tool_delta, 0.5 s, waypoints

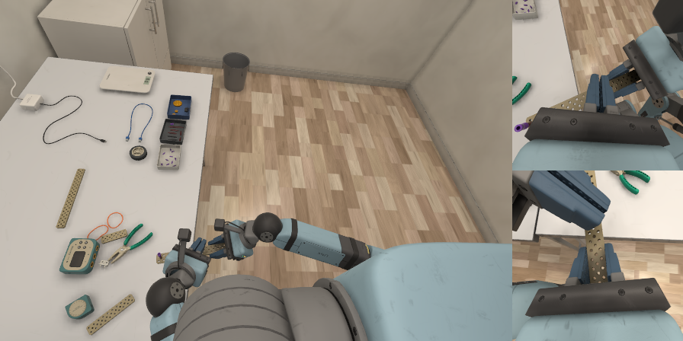R -8 746 232, -75 65 -17, -23 -1 97, 24. L -52 701 223, 27 54 80, 94 0 -33, 2. Camera 871, 12 82 56, 99 -14 0

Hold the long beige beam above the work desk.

R497503496500500500476 L511489473500500500498
